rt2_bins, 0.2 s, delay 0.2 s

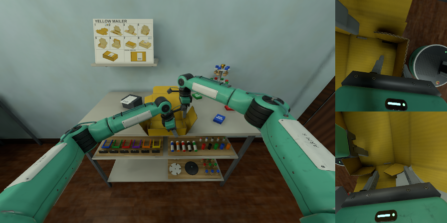R 731 -101 878, -6 0 -100, 100 6 -5, 73. L 616 -49 816, 4 -35 -94, -100 -3 -3, 43. Base. Head 0 35. Camera 140 0 1300, 82 0 -57, 0 -100 0

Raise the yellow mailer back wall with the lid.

0 114 128 124 129 132 135 93 128 128 128 128 128 128 156 128 128 128 128 128
